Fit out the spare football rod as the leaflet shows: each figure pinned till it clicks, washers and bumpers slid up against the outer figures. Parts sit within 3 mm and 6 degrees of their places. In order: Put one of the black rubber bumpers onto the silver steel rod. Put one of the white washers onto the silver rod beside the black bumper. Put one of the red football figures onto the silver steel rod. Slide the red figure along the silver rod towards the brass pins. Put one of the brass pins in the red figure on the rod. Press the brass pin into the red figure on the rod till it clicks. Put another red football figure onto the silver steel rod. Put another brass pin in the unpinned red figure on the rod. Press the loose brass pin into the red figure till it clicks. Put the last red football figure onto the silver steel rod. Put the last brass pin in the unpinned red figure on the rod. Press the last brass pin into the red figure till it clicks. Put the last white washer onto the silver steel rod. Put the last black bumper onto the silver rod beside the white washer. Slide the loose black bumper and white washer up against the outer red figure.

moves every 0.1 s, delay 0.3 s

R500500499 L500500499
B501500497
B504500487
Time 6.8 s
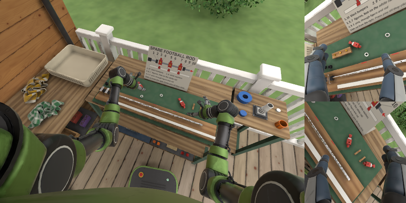C560 R571696354490570570574458553126t500425646i512574647m488574647e558656244 L470694403517575564568538437127t500575645i512426647m488426647e446648292 E510559

R500501499 B509499475
B513499463
B516498452
B519497443
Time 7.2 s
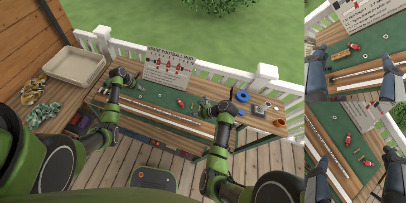C560 R574695353491570570575458551126t500425646i512574647m488574647e559656244 L475694405519575564567538436127t500575645i512426647m488426647e448648295 E510559

B522497436
B524497430
B524497426
B525497424
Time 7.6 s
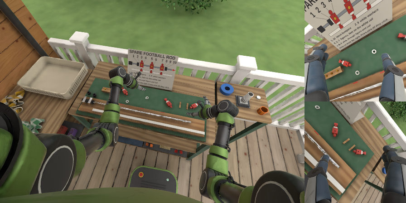C560 R583693355492571570576458550126t500425646i512574647m488574647e566653246 L484691408520575563566538435127t500575645i512426647m488426647e456644298 E510559

B525496425
B524496428
B522497434
L500500498 B520498440
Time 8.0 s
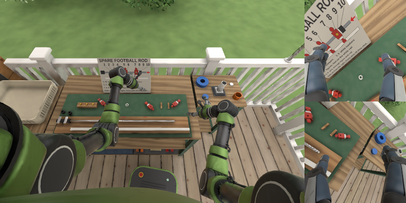C559 R577697355493571570576458549126t500425646i512574647m488574647e559657246 L479695410520575563565538434127t500575645i512426647m488426647e450649300 E510559

B517498449
B513499459
B510499471
B506499483
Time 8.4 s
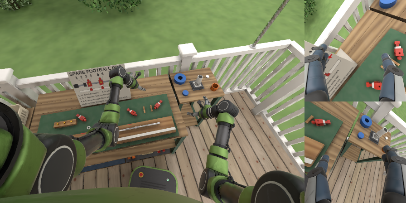C559 R574695356492571570575458551126t500425646i512574647m488574647e558655247 L476694409519575563566538435127t500575645i512426647m488426647e448647299 E510559

hold
hold
hold
hold
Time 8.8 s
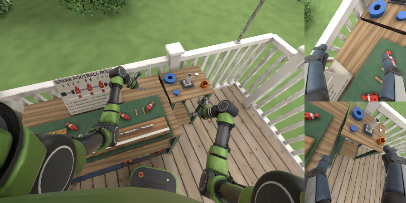C559 R572696356489571570574458553126t500425646i512574647m488574647e559656246 L472694405517575564568538437127t500575645i512426647m488426647e447647294 E510559

hold
hold
hold
hold
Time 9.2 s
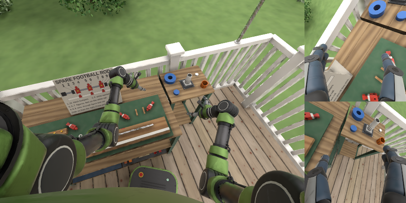C559 R573696355490571570574458552126t500425646i512574647m488574647e559656246 L474694406518575564567538437127t500575645i512426647m488426647e448647295 E510559

E501500
E514491
E539475
E563460
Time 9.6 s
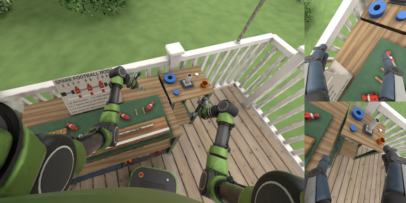C559 R573696355490571570574458552126t500425646i512574647m488574647e559656245 L473694405518575564567538437127t500575645i512426647m488426647e448647295 E510559

E572454
E557463
hold
hold
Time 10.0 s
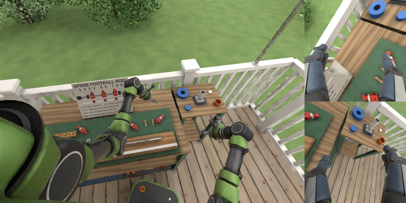C554 R589696345498571571580458543126t500425646i512574647m488574647e563656238 L496694407525575561560538429127t500575645i512426647m488426647e458647300 E522551

hold
hold
hold
hold
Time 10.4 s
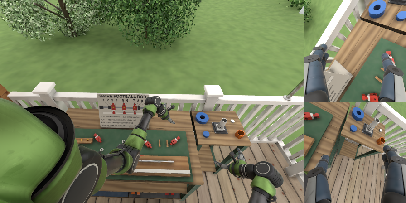C547 R610699326512571570587458527126t500425646i512574647m488574647e563659225 L530697404536575555545538419127t500575645i512426647m488426647e472650307 E528547

R500500498500501500500t500501500i500499500m500499500 L498500499t500499500i500501500m500501500
R502496495501504501500t500509500i500491500m500491500 L491500497502500501500t500491500i500509500m500509500
R504491491501509502500t500512500i500488500m500488500 L481500495504501503500t500488500i500512500m500512500
R508482484502517503500t500511500i500489500m500489500 L464499491508502505500t500489500i500511500m500511500
R511474477503525505500t500510499i500490499m500490499 L449498489511502508500t500489500i500511500m500511500
R514467472504530506500t500511500i500489500m500489500 L437498486513503510500t500489500i500511500m500511500
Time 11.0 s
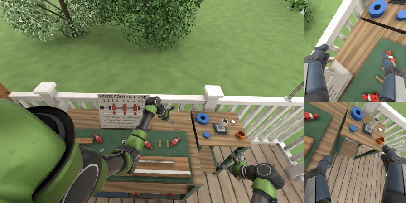C546 R608693326515570569588459522115t500433646i512565647m488565647e558655227 L526693406536574556543540419117t500567646i512434647m488434647e468647308 E529547

R516463469505533508500t500511500i500489500m500489500 L431498485513503511500t500489500i500511500m500511500
R518462467507534510500t500512500i500488500m500488500 L428498484513504512500t500489500i500511500m500511500
R519462467508534511500t500511500i500489500m500489500 L428498484512505513500t500489500i500511500m500511500
R519462466509534512500t500511500i500489500m500489500 L427498484511505514500t500489500i500511500m500511500
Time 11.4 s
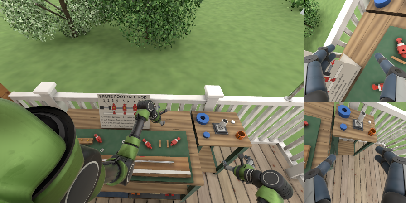C546 R613683318532570565593465492089t500446646i512553647m488553647e553655220 L507692403531570565536554424090t500554646i512447647m488447647e461652297 E529547

R519461467509533513500t500511500i500488500m500488500 L427497484510505515500t500489500i500511500m500511500
R518462467510531514500t500512500i500488500m500488500 L427498484509505515500t500489500i500512500m500512500
R517464470510528514500t500512500i500489500m500489500 L427498484508505516500i500507500m500507500
R515471475509523511500t500509498i500493499m500493499 L427498485506505516500t500491498i500507499m500507499
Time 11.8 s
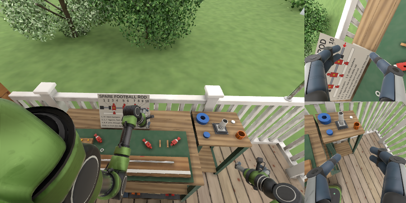C546 R620670307546569556587480454063t500459646i512539647m488539647e547655215 L483691398525565572522568431064t500541646i512460647m488460647e456654285 E529547

R511479482507516508500t500503500i500497500m500497500 L427498485505506517500t500497500i500503500m500503500
R506488489504510504500t500509498i500493499m500493499 L427497485503506517500t500491498i500507499m500507499
R503495494502505502500t500518495i500486497m500486497 L427498485502506517500t500481494i500516496m500516496
Rt500499500i500499500m500499500 L427497485501506517500t500496499i500504499m500504499
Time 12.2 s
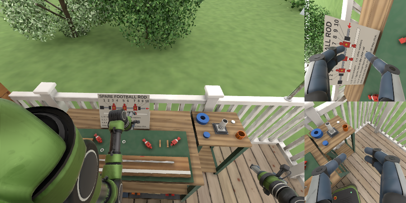C546 R625659298551571550572497431041t500471645i512529646m488529646e545655214 L459689394519562576505576436046t500531645i512469646m488469646e454655278 E529547

Rt500493502i500504501m500504501 L426497486500507517500t500506502i500497501m500497501
L426497486498507517500
L426497486497507517500
L427497486495507517500
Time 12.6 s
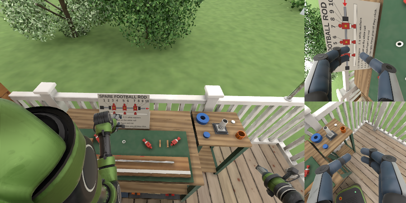C546 R626658297551571549569500427032t500475644i512524646m488524646e544655214 L434688389514564576485577438031t500524644i512476645m488476645e453655276 E529547

L427498486494506516500
L426497486493506516500
L426497486492506515500
L426496486490507515500
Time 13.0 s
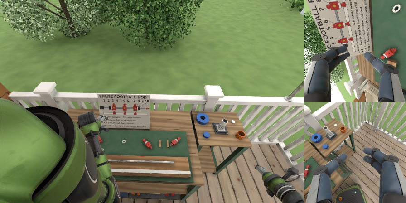C546 R626658297551571549569500427039t500471646i512528647m488528647e544655214 L410687384508569572466570437042t500530645i512472647m488472647e450655280 E529547

L426496486489507514500
L426496487488507513500
L426497487487506513500
L426497487485506512500
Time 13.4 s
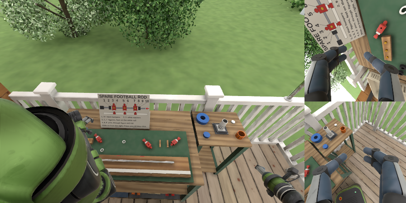C546 R626658297551571549569500427039t500471646i512528647m488528647e544655214 L386686380501577564451556434042t500530646i512472647m488472647e443653288 E529547

L426496486484506511500
L426495487484506510500
L427496487483505509500
L427496487482505508500
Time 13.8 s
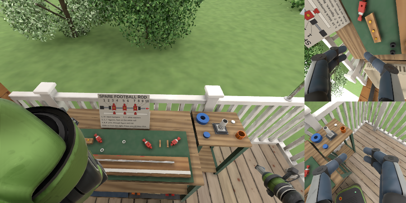C546 R626658297551571549569500427039t500471646i512528647m488528647e544655214 L361685375495585552439538431042t500530646i512472647m488472647e432649296 E529547

L427496487481505507500
L429495488481505506500
L434496489482504505500
L446496491485503504500
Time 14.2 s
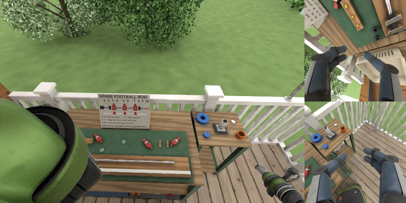C546 R626658297551571549569500427039t500471646i512528647m488528647e544655214 L337684371490593534432518429042t500530646i512472647m488472647e417641306 E529547

L461497493489502503500
L478498496
L490499497
hold
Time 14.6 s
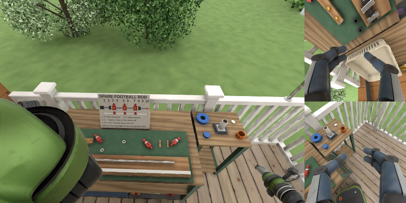C546 R626658297552571549569500427039t500471646i512528647m488528647e545655213 L318683367487598517428503430042t500530646i512472647m488472647e404628314 E529547

hold
hold
hold
hold
hold
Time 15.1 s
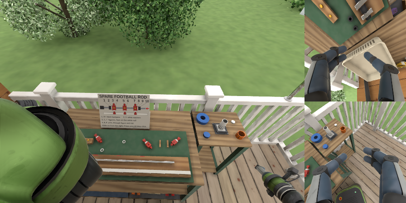C546 R626658297552571548569500427039t500471646i512528647m488528647e544655214 L315683367486598515428500430042t500530646i512472647m488472647e402626315 E529547

R501502498
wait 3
L501501499
R501504499 L501504499
R501509499e500508500 L501509499e500508500
R500516499e500516500 L500515499e500515500
R500523499e500523500 L500522499e500523500
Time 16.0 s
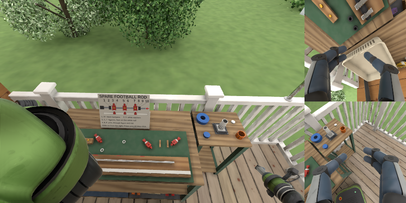C546 R626658297552571548569500427039t500471646i512528647m488528647e544655213 L315683367486598515428500430042t500530646i512472647m488472647e402626315 E529547

R500529500e499526500 L500528500e500525501
R501533500e498527499 L500532500e500526501
R501532499e499527499 L500531499e500527500
R501529499e499527500 L500529499e500527500
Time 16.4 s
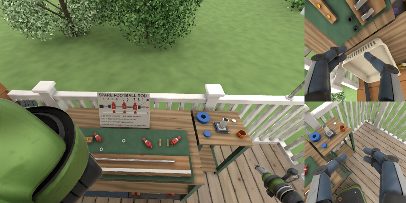C547 R630665296551571549570500429039t500471646i512528647m488528647e549661212 L318690361486598515429500429042t500530646i512472647m488472647e405632311 E529547

R500528499e500527500 L501528499e500527500
R500528499e500527500 L501528499e500527500
R500529499e500527500 L501528499e500527500
R501527499e500527500 L500527499e500527500
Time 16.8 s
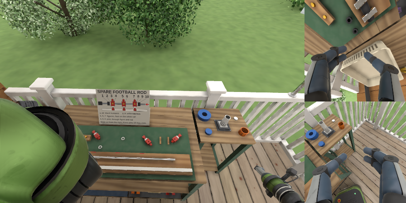C546 R628665298551571549570500428039t500471646i512528647m488528647e548660213 L316690362486598515429500429042t500530646i512472647m488472647e404631313 E529547

R501528499e500527500 L500527499e500527500
R501528499e500527500 L500527499e500527500
R500528499e500527500 L501527499e500527500
R500527499e500527500 L501526499e500527500
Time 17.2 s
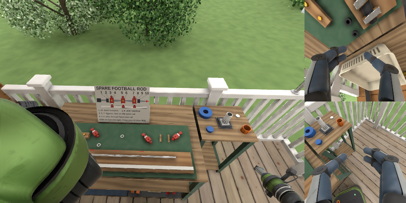C547 R629668294551571549570500428039t500471646i512528647m488528647e548663209 L317693359486598515429500429042t500530646i512472647m488472647e405634309 E529547

R500526499e501527500 L501526500e500527500
R500528499e500527500 L500527500e500527501
R501528499e501528500 L500527500e500527500
R501529499e500528500 L500527499e500528500
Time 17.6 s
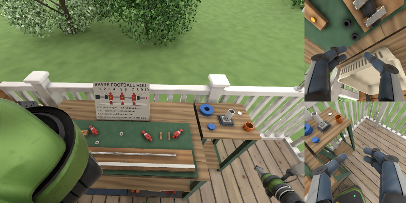C547 R627667292552571548569500427039t500471646i512528647m488528647e545662208 L316692362486598515428500430042t500530646i512472647m488472647e403633311 E529547

R501526499e501528501 L500525499e500528500
R500521499e503527502 L501521499e501527500
R500514500e503520502 L501514499e500520500
hold
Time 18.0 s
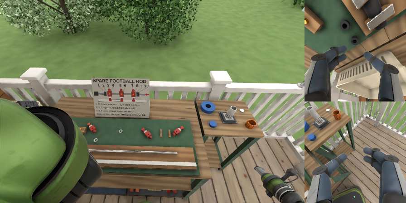C547 R628668292551571549569500428039t500471646i512528647m488528647e546663208 L317693360486598515428500430042t500530646i512472647m488472647e404634309 E529547

L500503499
hold
hold
hold
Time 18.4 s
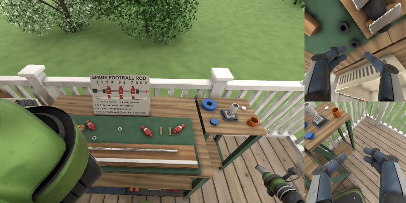C547 R633660297550571550571500429039t500471646i512528647m488528647e554658212 L320686358485598515430500428042t500530646i512472647m488472647e409629309 E529547

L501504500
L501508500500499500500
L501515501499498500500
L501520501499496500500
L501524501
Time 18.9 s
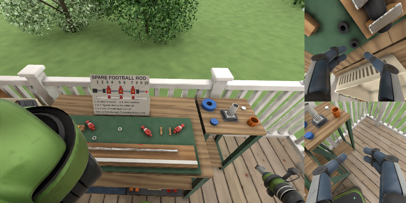C547 R633661297550571550571500429039t500471646i512528647m488528647e554658212 L320687358485598515430500428042t500530646i512472647m488472647e409628310 E529547

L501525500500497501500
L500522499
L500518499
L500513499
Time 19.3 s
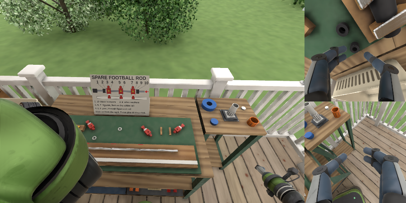C547 R633661297550571550571500429039t500471646i512528647m488528647e554658212 L321694359485598513433500426042t500530646i512472647m488472647e407626311 E529547

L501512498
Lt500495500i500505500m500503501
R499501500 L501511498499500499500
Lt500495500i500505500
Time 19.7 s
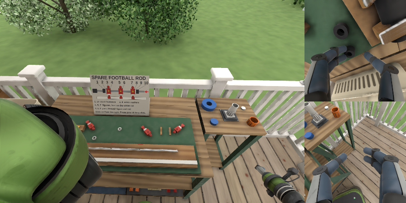C547 R633661297550571550571500429039t500471646i512528647m488528647e553658212 L320696360484598514433500425042t500530646i512472647m488471645e406625312 E529547

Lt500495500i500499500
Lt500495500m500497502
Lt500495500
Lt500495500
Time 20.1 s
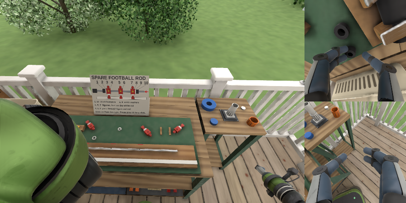C547 R628664294551571549569500428039t500471646i512528647m488528647e546661211 L316699365485598516431501427034t500524645i512475647m488473645e401628315 E529547

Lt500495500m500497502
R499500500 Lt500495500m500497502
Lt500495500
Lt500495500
